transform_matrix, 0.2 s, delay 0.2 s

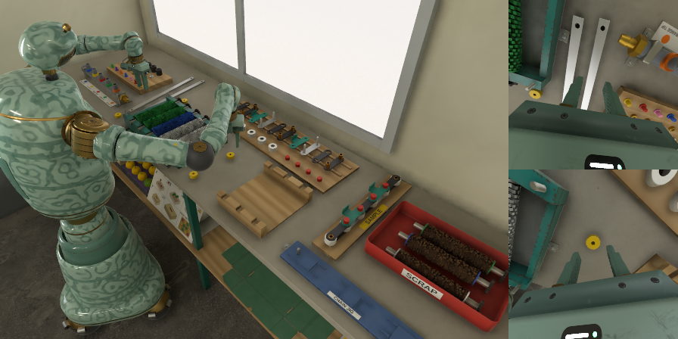R 539 -301 68, -3 0 -100, 71 -70 -2, 48. L 514 319 94, 0 -1 -100, -17 99 0, 38. Base. Camera -122 -1181 888, 50 56 -66, 74 -68 -2
right matrix: 0.701 0.712 -0.026 0.539 0.712 -0.702 -0.001 -0.301 -0.019 -0.018 -1.000 0.068; gripper: 0.048
left matrix: -0.986 -0.167 -0.002 0.514 -0.167 0.986 -0.005 0.319 0.003 -0.005 -1.000 0.094; gripper: 0.038
base: 0.000 0.000 0.000

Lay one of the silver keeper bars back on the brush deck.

right matrix: 0.702 0.711 -0.027 0.540 0.711 -0.703 -0.001 -0.301 -0.020 -0.018 -1.000 0.068
left matrix: -0.986 -0.166 -0.001 0.586 -0.166 0.986 -0.008 0.331 0.002 -0.007 -1.000 0.070
